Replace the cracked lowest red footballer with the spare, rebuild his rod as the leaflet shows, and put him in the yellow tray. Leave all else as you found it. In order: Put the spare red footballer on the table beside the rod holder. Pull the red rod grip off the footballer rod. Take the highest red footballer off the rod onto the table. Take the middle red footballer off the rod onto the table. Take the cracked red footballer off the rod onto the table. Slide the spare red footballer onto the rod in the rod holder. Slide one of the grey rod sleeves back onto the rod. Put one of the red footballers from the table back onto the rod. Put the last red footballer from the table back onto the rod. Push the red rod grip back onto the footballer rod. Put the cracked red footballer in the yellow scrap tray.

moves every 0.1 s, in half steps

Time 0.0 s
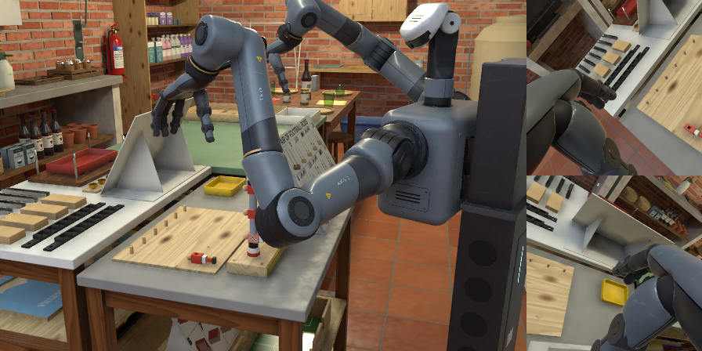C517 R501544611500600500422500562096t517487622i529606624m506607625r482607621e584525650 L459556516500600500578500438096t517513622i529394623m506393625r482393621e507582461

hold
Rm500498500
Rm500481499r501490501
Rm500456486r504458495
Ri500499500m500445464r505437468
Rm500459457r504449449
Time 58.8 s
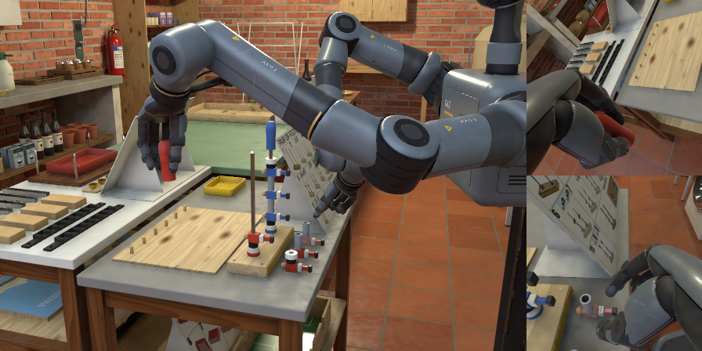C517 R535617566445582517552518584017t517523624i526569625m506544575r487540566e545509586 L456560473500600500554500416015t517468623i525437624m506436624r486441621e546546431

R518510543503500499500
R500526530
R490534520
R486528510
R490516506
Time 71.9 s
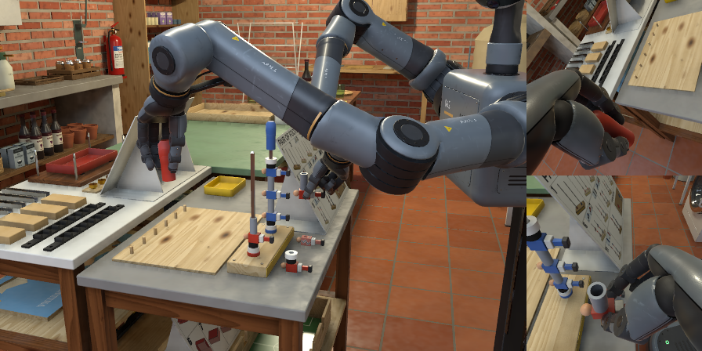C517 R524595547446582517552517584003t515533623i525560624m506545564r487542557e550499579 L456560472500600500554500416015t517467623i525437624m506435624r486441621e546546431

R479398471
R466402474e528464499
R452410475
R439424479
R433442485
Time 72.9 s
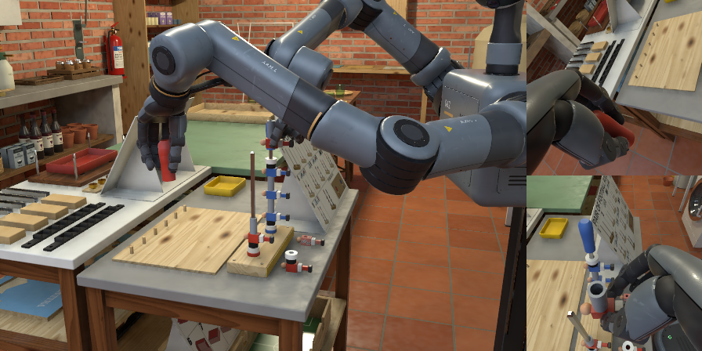C517 R505565538446582517552516584003t516533623i525560624m506545563r486543556e555492577 L456560472500600500554500416015t517467623i525437624m506435624r486441621e546546431

hold
R487500502499500502500
R474500507499502502500
R460500513499506502500
R453502516499508502500
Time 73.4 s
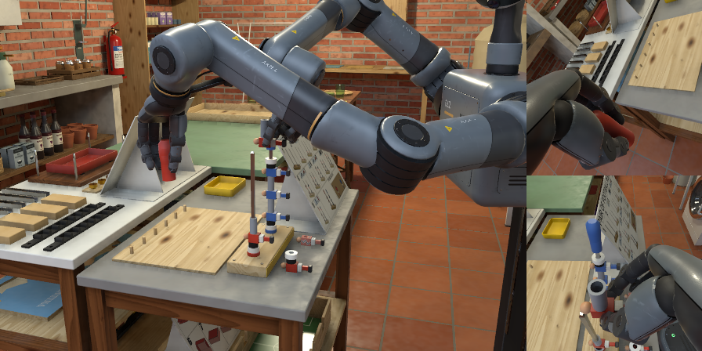C517 R501565539445582518553517583003t517533623i525560624m506545563r486543556e554493577 L456560472500600500554500416015t517467623i525437624m506435624r486441621e546546431

R462506512
R479508505499502502500
R492510503
R499510502
R502512501500500500500
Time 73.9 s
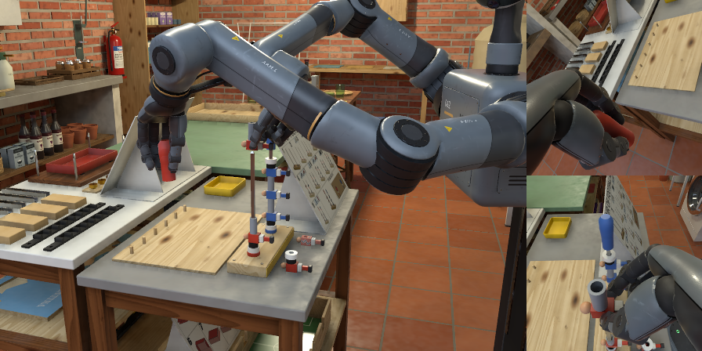C517 R494567542445581519556518581003t517533623i525560624m506545563r486543556e552496577 L456560472500600500554500416015t517467623i525437624m506435624r486441621e546546431

R500514500
R500516500
R501520498
R500528500
R500532500
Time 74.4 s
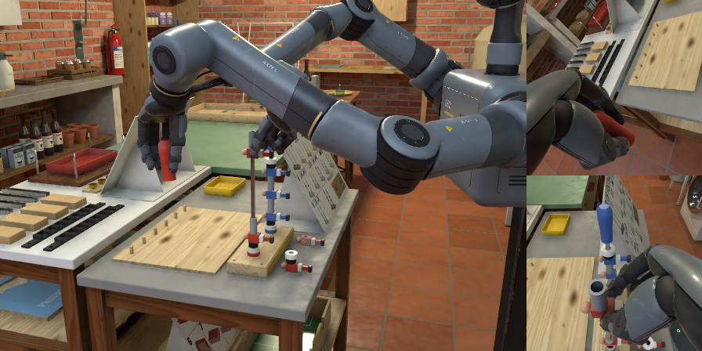C517 R494572542445582519556518581003t517533623i525560625m506545563r486543556e550498576 L456560472500600500554500416015t517467623i525437624m506435624r486441621e546546431

R500542500e493512492
R502554501
R500568500
R500580500
R500586500
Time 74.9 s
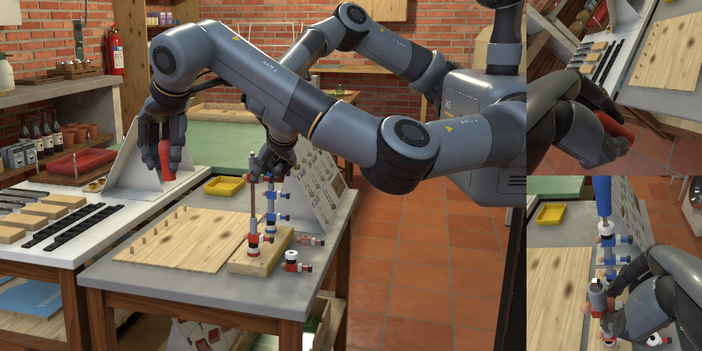C517 R494587542445581520556518581003t517533623i525560625m506545563r486543556e546505573 L456560472500600500554500416015t517467623i525437624m506435624r486441621e546546431

R502584501498500499500
R502572501t504519494
R502558501
R503540499
R500522500t504515496i499486495
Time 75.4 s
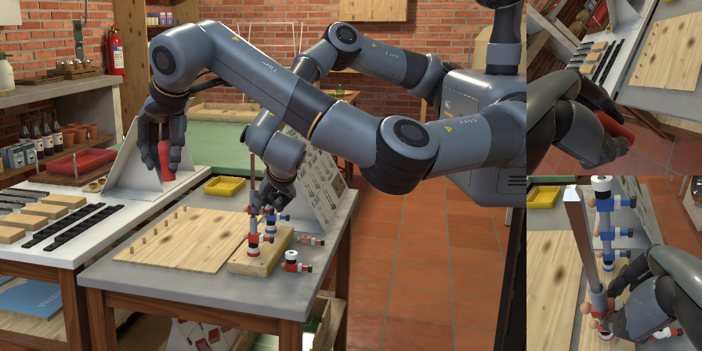C517 R494607542446582519556518581003t516533623i525560624m506545563r486543556e542516570 L456560472500600500554500416015t517467623i525437624m506435624r486441621e546546431

R500510500t501505499i499495499
R502504501t500499500i500501500
Rt500499500i500501500
Rt500498500i500502500
R500500500t500498500i500502500
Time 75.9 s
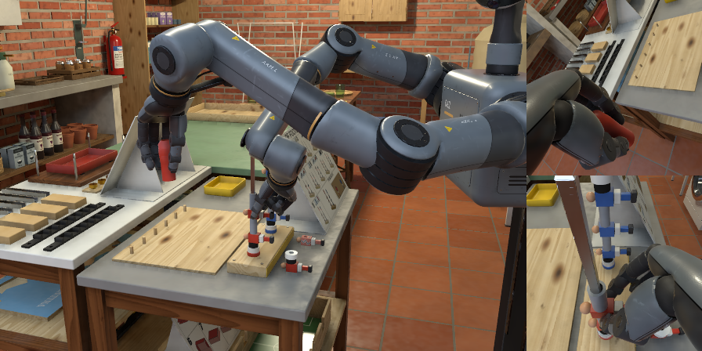C517 R494609542446582519556518581007t516531624i525562625m506545563r486543556e542516570 L456560472500600500554500416015t517467623i525437624m506435624r486441621e546546431

Rt501494500i501505500m500500502r500499502 Lt501488497m500507497
Rt501493500i501506500m500500506r500499505
Rt501495500m500498507r500499505
Rm500499507r500499505
R503498499m500500506r500499505 Li500506499
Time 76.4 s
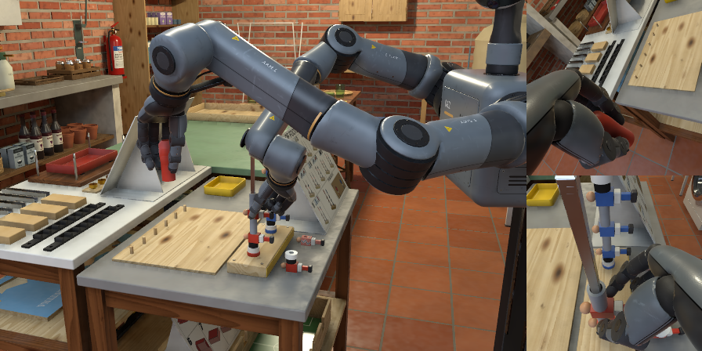C517 R494609542446582519556518581016t517524624i526569625m506543570r487541562e542517570 L456560472500600500554500416015t517468623i525437624m506436624r486441621e546546431

R509494496r500499505
R522486493
R541474485m500500501 Lt501489497i500505498m500506498
R560470480 Lt501490497i500505498m500505498
R572492479500496500500e511476488 Li500504498
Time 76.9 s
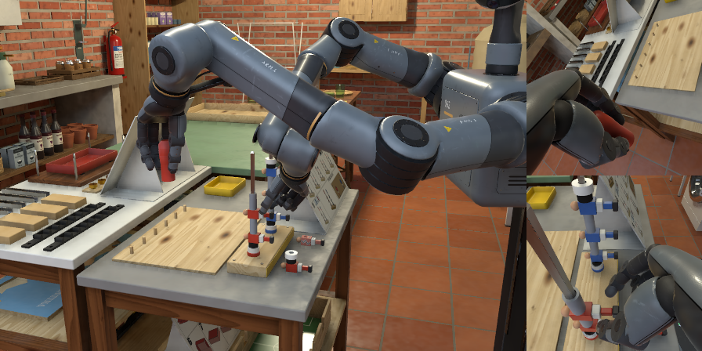C517 R503604539445582519556519581016t517524624i526569625m506544574r487540566e543512570 L456560472500600500554500416015t517468623i525437624m506436624r486441621e546546431

R577522477501494498500
R579546478503494499500 Li500505499
R576560479501494498500 Lt501489497i500506499m500506498
R566568485501494498500 Lt501488496
R553572489501494498500 Li500506498
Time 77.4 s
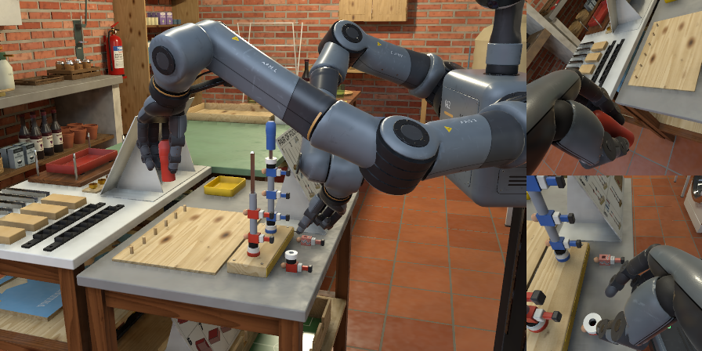C517 R523616533445582517551517584016t517524624i526569625m506544575r487540566e543515562 L456560472500600500554500416015t517468623i525437625m506435624r486441621e546546431

R527574496 Lt501489497i500506498
R502568501e488554489
R488550505e488548501
R487532504e491534509
R492514503e494518511
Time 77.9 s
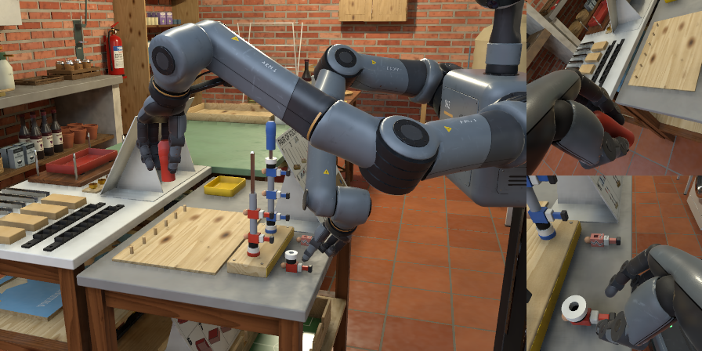C517 R525632533445582516550517585016t517524624i526569625m506544575r487540566e540528559 L456560472500600500554500416015t517468623i525437624m506436624r486441621e546546431

hold
R500498500500498500500
hold
R499502502
R492508503
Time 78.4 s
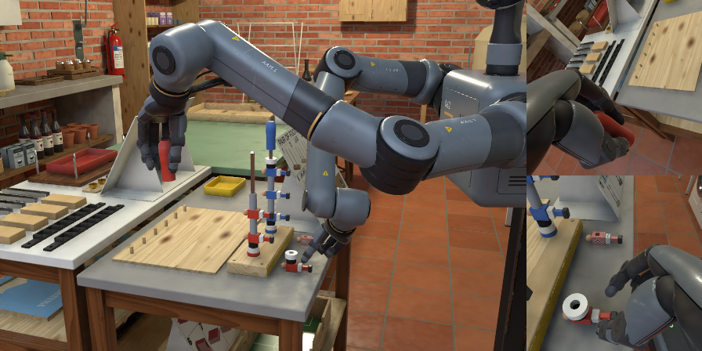C517 R524633533445582516549517586016t517524624i526569625m506544575r487540566e540529560 L456560472500600500554500416015t517468623i525437624m506436624r486441621e546546431

R484516505t500501500i500499500e495518509
R477524506t500505499i499495499m500500499r500500499e494528512
R473530509t500501500i500499500m500500501r500500501e494534512
R476526508e494532515
R484518505t500501500i500499500m500500501r500500501e496526512
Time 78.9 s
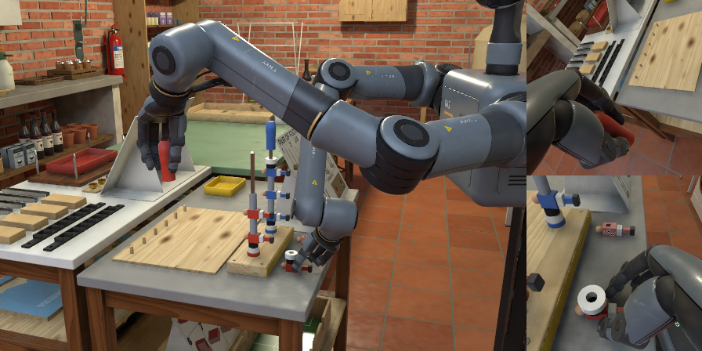C517 R518639535445582516549516585013t517526623i525567625m506544575r487540567e539536562 L456560472500600500554500416015t517468623i525437624m506436624r486441621e546546431

R492510503t500507500i499492500e498514508
Rt500501500i500497500
Rt500507498i499493498m500500498r500500498
R500500500t500503500i500497500m500500499r500500499
R500500500500502500500i500497500
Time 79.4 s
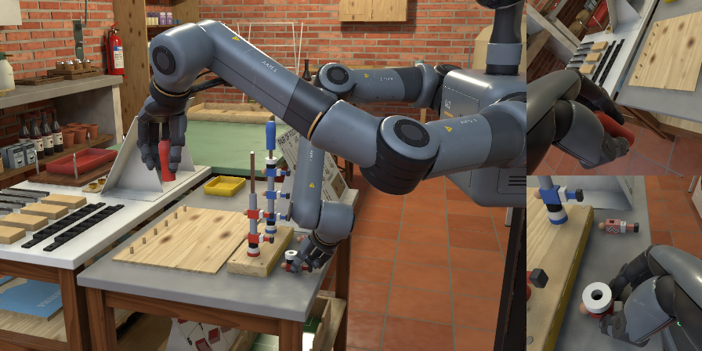C517 R517640535445582516549517586006t517530623i525561624m506544574r487540566e538538563 L456560472500600500554500416015t517468623i525437624m506436624r486441621e546546431

Rt501503500i500496499
Rt501511496i499489495m500500497r500500497
Rt502517494i499483493
Rm500500497r500500497
Rt503517495i498483494m500500497r500500497 Lt502489497i500505499
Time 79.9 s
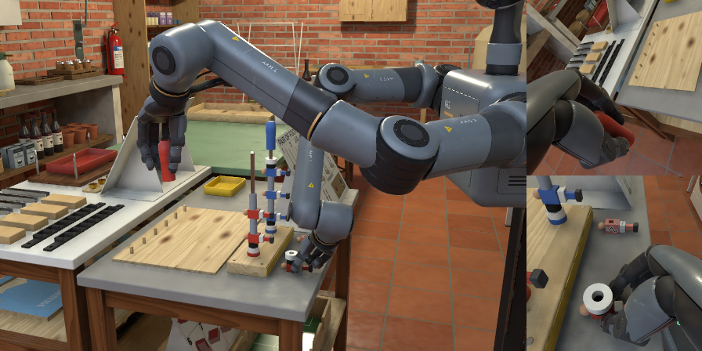C517 R517640535445582516550517585003t515532623i525559624m506544571r487540563e538538563 L456560472500600500554500416015t517468623i525437624m506436624r486441621e546546431

R500498500t504517495m500500497
R500488500i499483493m500500497r500500497
R503476499m500500497r500500497
R510452498 Li500505498m500505498
R518430496m500500497r500501498 Li500505498
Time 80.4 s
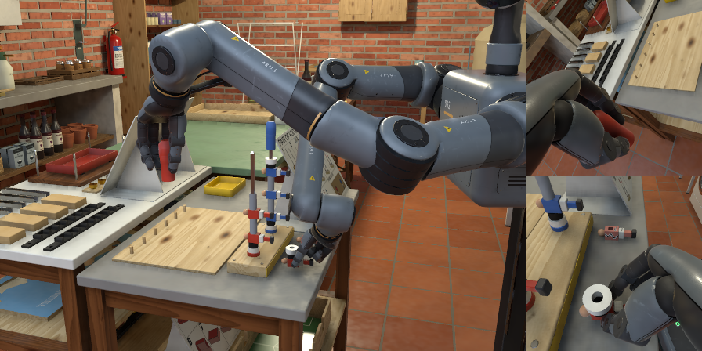C517 R518635535445582516550517585003t515532623i525559624m506544567r487541559e538534565 L456560472500600500554500416015t517468623i525437625m506436624r486441621e546546431

R520412492 Li500505498
R517402493
R508398497m500501498r500501499
R500398500 Lt502488496i500506498
R495396502500502500500
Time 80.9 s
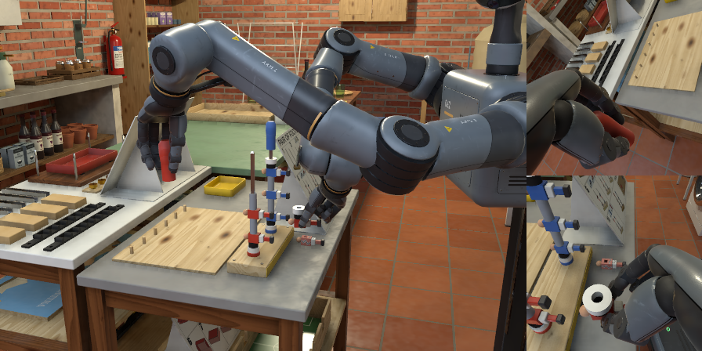C517 R521608534445582516550517585003t515532623i525559624m506545563r487542557e541517571 L456560472500600500554500416015t517468623i525437624m506436624r486441621e546546431

R492396503 Lm500506498
R490396502502502501500 Lt501487496i500507498
R488398501t506517495r500501499 Lt501486496
R477400506502502501500e529448517
R462406512e537442508
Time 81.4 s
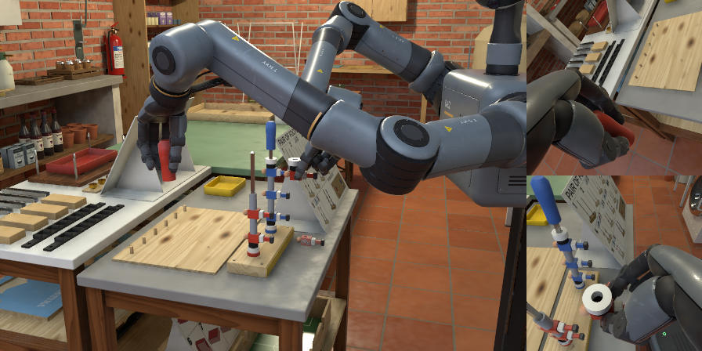C517 R518579535445582516551517585004t516532623i525559624m506545563r486543556e548502578 L456560472500600500554500416014t517467623i525437624m506435624r486441621e546546431

R450422514500502500500e530456507
R444440516e521470502
R453462516e517476493
R469480511e511484492
R485490503 Lt501488496i500507498
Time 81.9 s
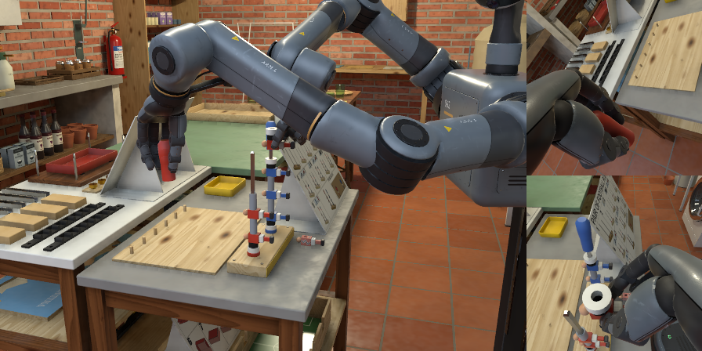C517 R506565538446582517552517584004t516532623i525559624m506545563r486543556e554493579 L456560472500600500554500416014t517467623i525437624m506435624r486441621e546546431

hold
hold
hold
R489502503502502501500
R476502508501504503500
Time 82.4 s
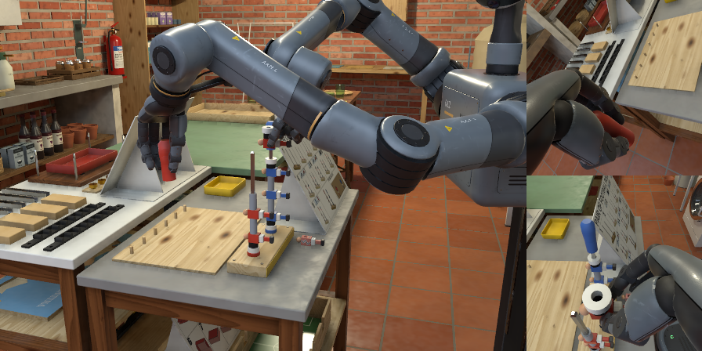C517 R503565539445582518552517584004t516532623i525559624m506545563r486543556e554493578 L456560472500600500554500416015t517467623i525437624m506435624r486441621e546546431

R461502514499506502500
R455502517499508502500
R466506514499506502500
R480508508
R492510503
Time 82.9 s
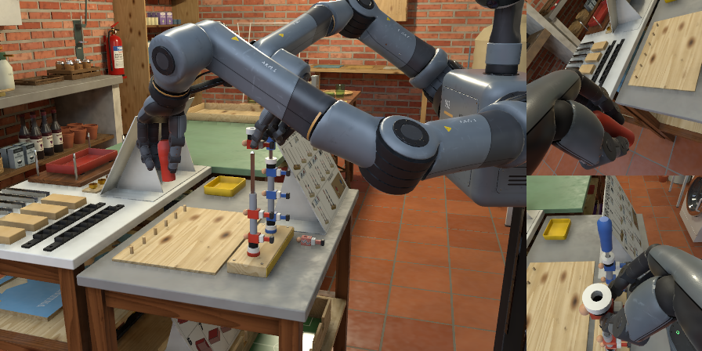C517 R495566542445581520556518581004t516532623i525559624m506545563r486543556e552497578 L456560472500600500554500416015t517467623i525437624m506435624r486441621e546546431

R500512500499500502500
R502512501
R502512501
R500516500
R500520500
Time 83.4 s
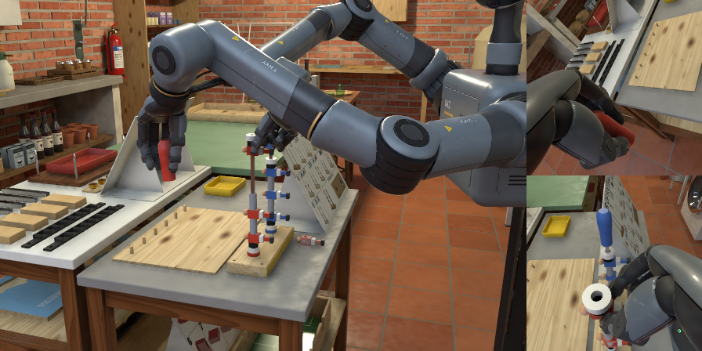C517 R495570542445581520556519581004t516532623i525559624m506545563r486543556e551498577 L456560472500600500554500416015t517467623i525437624m506435624r486441621e546546431

R500524500
R502528501
R502530501
R500532500
R500546500
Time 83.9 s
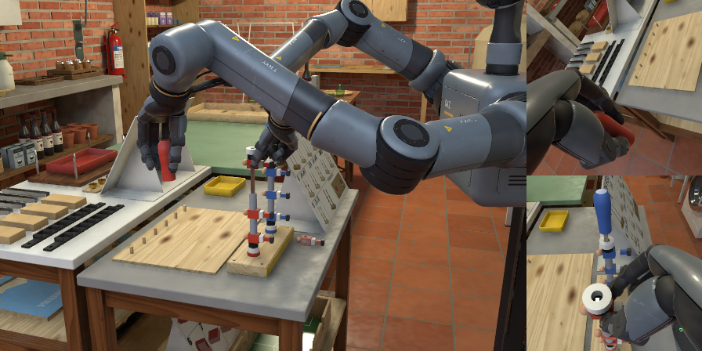C517 R495579542445581520556519581004t516532623i525559624m506545563r486543556e548501577 L456560472500600500554500416015t517467623i525437624m506435624r486441621e546546431

R502558501
R502558501
R501552498
R500538500
R502522501t504514496i499487495
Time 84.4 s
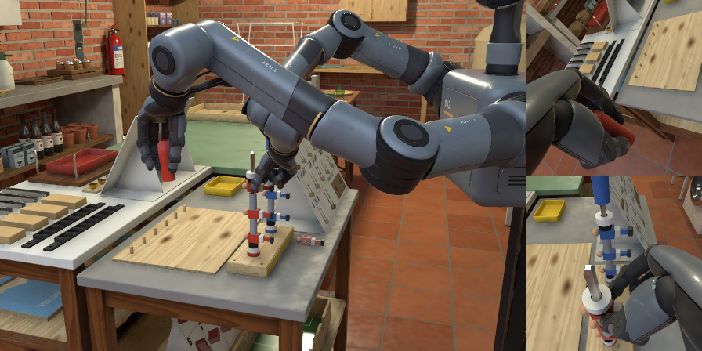C517 R495592542445581520556518581004t516531623i525559624m506545563r486543556e545508574 L456560472500600500554500416015t517467623i525437624m506435624r486441621e546546431

R502512501t501505499i499496499
Rt500499500i500501500
Rt500499500i500501500
R500502500t500498500i500502500
Rt500498500i500502500
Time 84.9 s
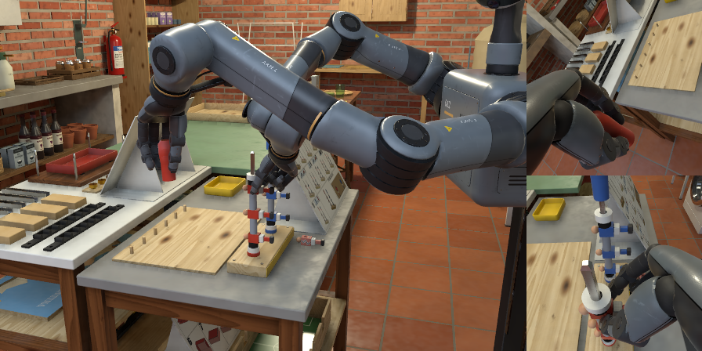C517 R495594542445581520556519581008t516529623i525562625m506545563r486543556e544509574 L456560472500600500554500416015t517467623i525437624m506435624r486441621e546546431

Rt500495500i500506500m500500502r500499502
Rt501495500i501507500m500500506r500498506
Rm500498507r500497506
Rm500499508r500498506
R502498501r500499505
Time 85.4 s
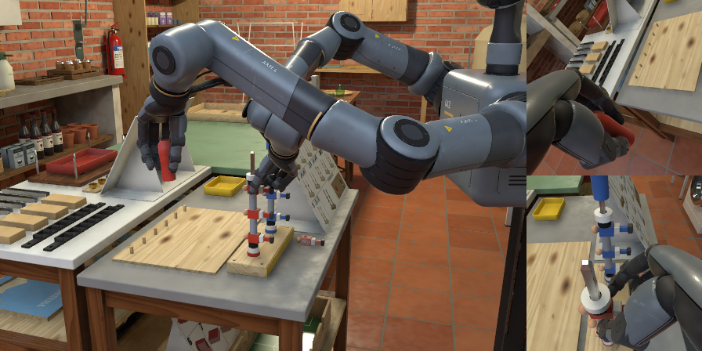C517 R495594542445581520556519581015t517524623i525569625m506543571r487540562e544509574 L456560472500600500554500416015t517467623i525437624m506435624r486441621e546546431

R510494498m500501504r500500504
R520486492
R539474486
R557470485499500497500e517468502
R572484492499500493500
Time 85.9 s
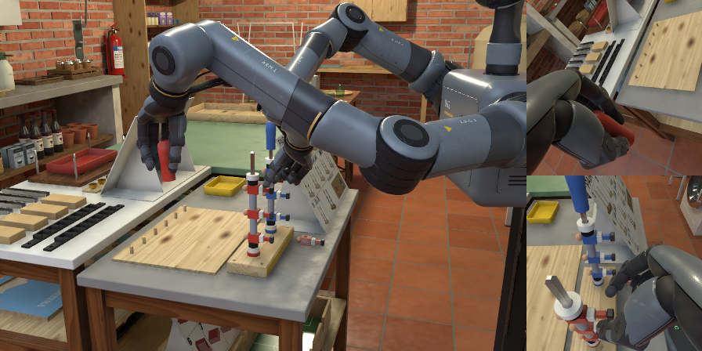C517 R505588539445582519556518581016t517524623i526569625m506544574r487540566e547504575 L456560472500600500554500416015t517467623i525437624m506435624r486441621e546546431

R580506503498500490500
R581526517496498487500
R576542531495496484500 L501500503
R567552544496496482500 L505500512
R555558555495498484500 L514498525
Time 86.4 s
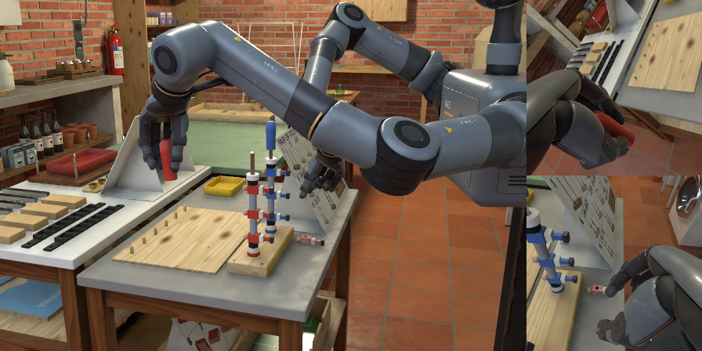C517 R526598547456589515555514582016t517524623i526569625m506544574r487540566e547504583 L457560474500600500554500416015t517467623i525437624m506435624r486441621e546546431

R539562563495498484500 L526496550
R530562568497498485500 L536496570
R524562571498498487500e501522546 L544496584t502486496i500507498m500507497
R519562571497498489500e503520542 L548496590t502484495i500508498m500508497
R517558563 L549496593t502481494i500510498m500509497
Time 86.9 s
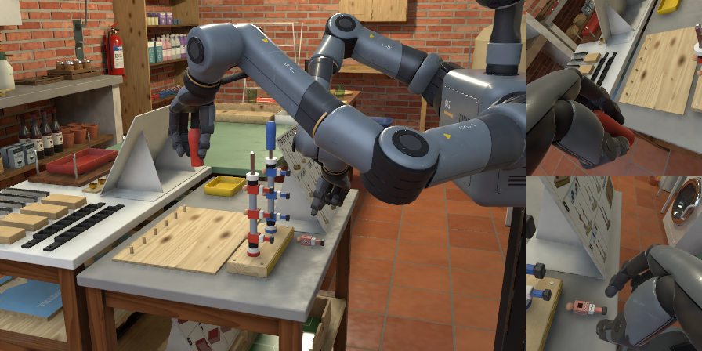C517 R533616565467594510555511583016t517524623i526569625m506544574r487540566e547510596 L468559495500600499554499416014t517467623i525437624m506435624r486441621e546550430

R513556552499500497500 L550496594t502481493i500510497
R504560536 L550496591i500510497
R494564520 L549496593t502483494i500509497
R491550509 L549500593t502484495
R494530503 L550506591t502485495i500508497m500508496
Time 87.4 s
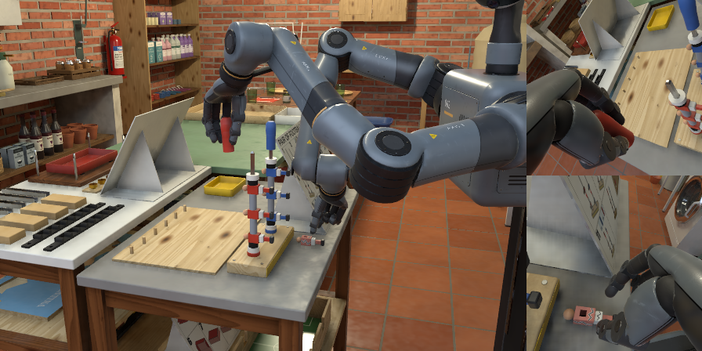C517 R533631572467594511555510583016t517524623i526569625m506544574r487540566e544519599 L481559521500600499554499416014t517467623i525437624m506435625r486441621e543551437

R497514501 L546510585e489504530
L542514576502500501500t502486496i500507498m500508497e490504528
L530512554t502487496i500506498m500507497e493500519
L517508532t501489497i500505499m500506498e495502513
L506502514
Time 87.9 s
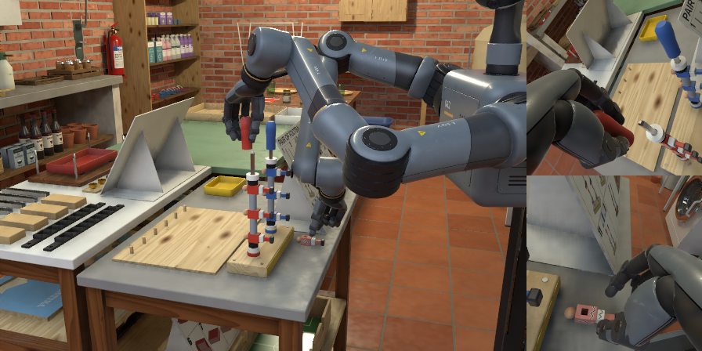C517 R533632573467594510555510583016t517524623i526569625m506544574r487540566e544521598 L489561536500600500554500416015t517467623i525437624m506435624r486441621e540552444

L503502504i500506499
hold
hold
L504498509502500501500t501490497i500505498
L510498521504500502500i500505498
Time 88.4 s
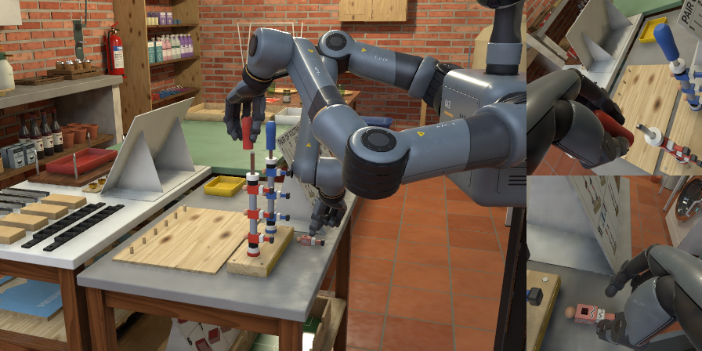C517 R533632572467594510555510583016t517524623i526569625m506544574r487540566e544520598 L490561538500600501554501416015t517468623i525437624m506435624r486441621e540552444

L513500527504500502500t501491497
L515504528504500502500t501490497i500505499
L510508519t501489497i500505499
L503510506t501488496i500506498
L500512500i500506498
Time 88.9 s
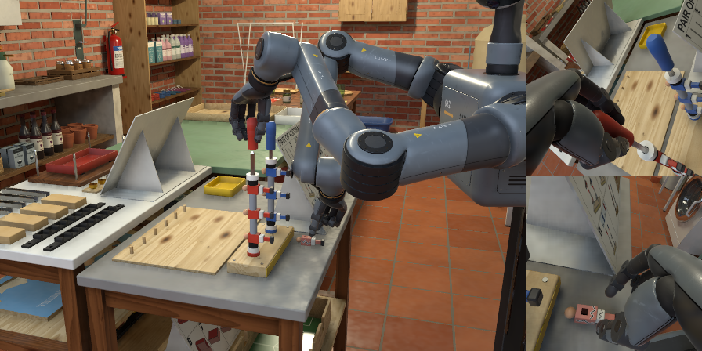C517 R533632572467594510555510583016t517524623i526569625m506544574r487540566e544520598 L492563543499600503554503416015t517468623i525437624m506436624r486441621e540554446

L500512500
L500512500t502488497
L500512500t502487496i500506498
L501516498
L501522498
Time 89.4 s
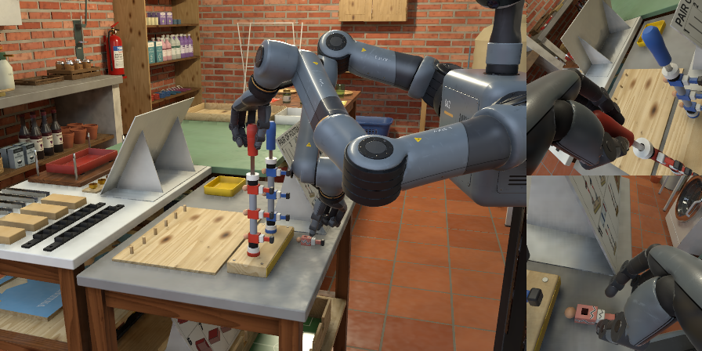C517 R533632572467594510555510583016t517524623i526569625m506544574r487540566e544520598 L492567542499600503554503416014t517467623i525437624m506436624r486441621e540556446

L500524500
L500522500
L500516500
L501514498
L501512498
